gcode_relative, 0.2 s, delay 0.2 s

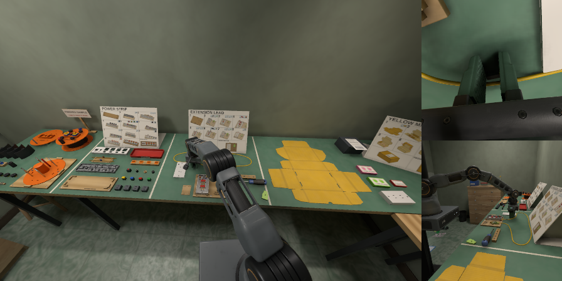R 620 231 18, -1 0 -100, 25 97 0, 20. Base. Camera 24 162 745, 75 -4 -66, -6 -100 0

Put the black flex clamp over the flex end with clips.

G91 G1 X-16.3 Y9.3 Z0.8 A0.0 B0.0 C0.0 S17.0
